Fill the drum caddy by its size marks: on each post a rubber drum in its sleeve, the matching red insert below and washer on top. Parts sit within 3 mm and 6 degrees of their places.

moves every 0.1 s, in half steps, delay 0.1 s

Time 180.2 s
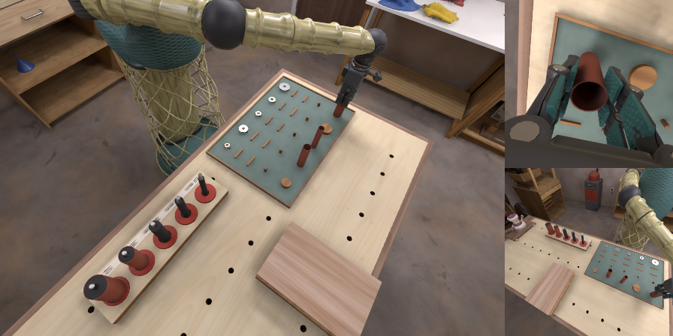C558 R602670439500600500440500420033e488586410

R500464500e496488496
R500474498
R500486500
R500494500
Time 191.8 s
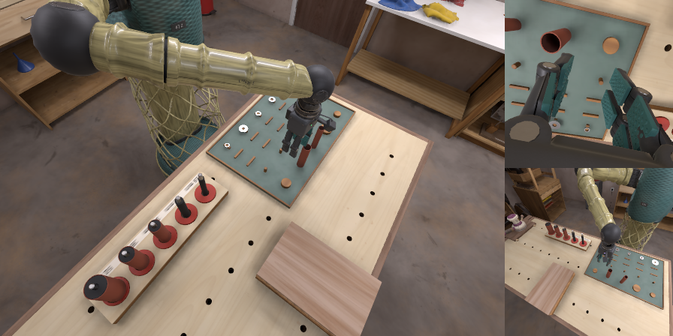C558 R544652369499600500435499424047e428567360

R548534531500490498500e550526519
R522532514e521522506
R504522502500498498500
R498510500
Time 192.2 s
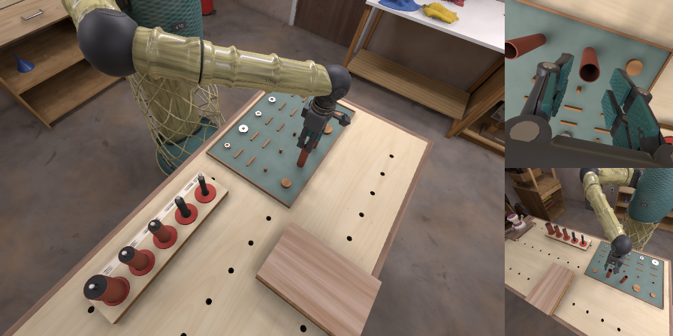C558 R555658376500600500440500420047e439572364

hold
hold
hold
hold
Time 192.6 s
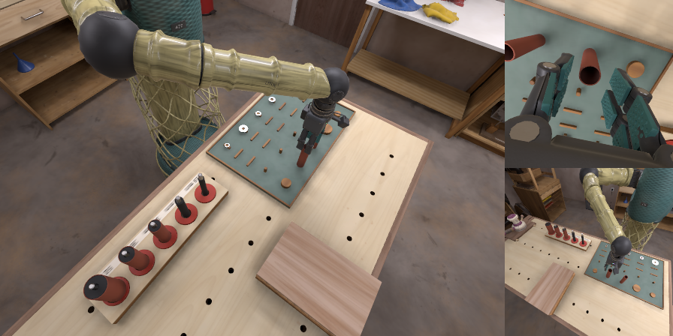C558 R555660376500600500441500420047e439573364

R500500498
R498500498
R498500498
hold
